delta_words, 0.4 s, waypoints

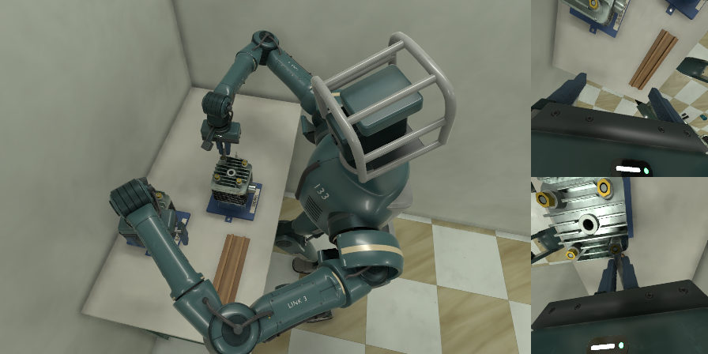R -123 821 632, 1 100 3, -99 0 12, 12. L -248 739 293, -1 100 0, 100 1 2, 110. Base. Camera 1016, 1 84 54, 100 -1 0

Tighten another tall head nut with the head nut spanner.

R right 6 near 3 cw 15 close 12 L right 0 B500500500
